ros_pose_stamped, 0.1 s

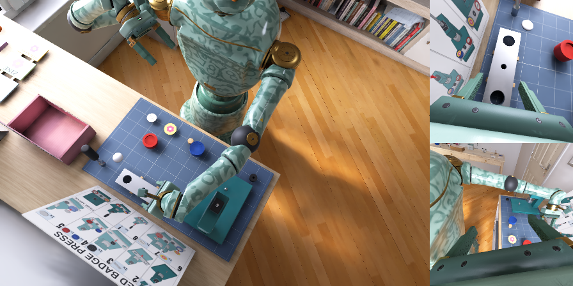R 335 -95 1140, 11 87 -48, 93 8 36, 110. L 697 75 886, -1 -56 -83, -100 0 1, 77. Base. Camera 760 278 1815, -34 -11 -93, -49 87 8
right_pose: {position: {x: 0.3351, y: -0.0948, z: 1.1404}, orientation: {x: -0.512, y: -0.692, z: -0.445, w: 0.248}}
right_gripper: {position: 0.1100}
left_pose: {position: {x: 0.6971, y: 0.0755, z: 0.8858}, orientation: {x: 0.676, y: -0.676, z: 0.202, w: 0.212}}
left_gripper: {position: 0.0770}
base: {forward: 0.0000, left: 0.0000, turn_left: 0.000}

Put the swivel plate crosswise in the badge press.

left_pose: {position: {x: 0.6975, y: 0.0724, z: 0.8771}, orientation: {x: 0.676, y: -0.677, z: 0.202, w: 0.211}}
base: {forward: 0.0000, left: 0.0001, turn_left: 0.000}
